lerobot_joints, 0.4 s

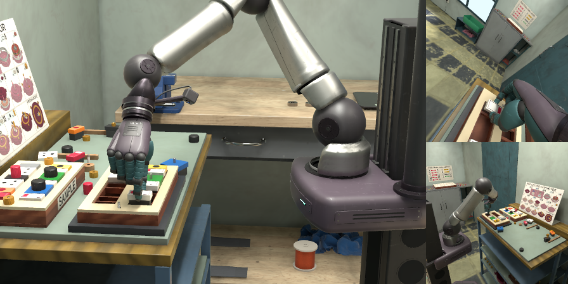R joints 41 39 65 101 -3 41 -62, 499 162 80, 0 1 -100, 24 97 1, 8, tips 15 31 124, 16 64 125, 6 45 63, -10 43 56, -22 42 51. Torso joints 624. Base. Camera 509 1387 547, -12 -95 -29, -99 12 0
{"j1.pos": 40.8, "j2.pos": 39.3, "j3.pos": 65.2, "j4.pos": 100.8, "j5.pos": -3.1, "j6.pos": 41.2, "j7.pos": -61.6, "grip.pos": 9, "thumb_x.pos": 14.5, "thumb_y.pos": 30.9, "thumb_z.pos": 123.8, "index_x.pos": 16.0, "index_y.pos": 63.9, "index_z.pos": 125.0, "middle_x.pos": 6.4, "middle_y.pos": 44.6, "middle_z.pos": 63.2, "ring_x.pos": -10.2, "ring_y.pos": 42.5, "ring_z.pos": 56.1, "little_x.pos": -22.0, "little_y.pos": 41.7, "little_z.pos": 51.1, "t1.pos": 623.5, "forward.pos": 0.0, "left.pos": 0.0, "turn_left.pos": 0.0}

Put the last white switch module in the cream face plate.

{"j1.pos": 40.3, "j2.pos": 40.1, "j3.pos": 64.5, "j4.pos": 101.3, "j5.pos": -3.5, "j6.pos": 40.2, "j7.pos": -61.8, "grip.pos": 0, "thumb_x.pos": 18.5, "thumb_y.pos": 56.9, "thumb_z.pos": 113.8, "index_x.pos": 19.8, "index_y.pos": 38.2, "index_z.pos": 114.4, "middle_x.pos": 6.4, "middle_y.pos": 44.7, "middle_z.pos": 63.1, "ring_x.pos": -10.6, "ring_y.pos": 42.0, "ring_z.pos": 56.5, "little_x.pos": -21.6, "little_y.pos": 41.8, "little_z.pos": 51.3, "t1.pos": 623.5, "forward.pos": -0.1, "left.pos": -0.1, "turn_left.pos": 0.0}
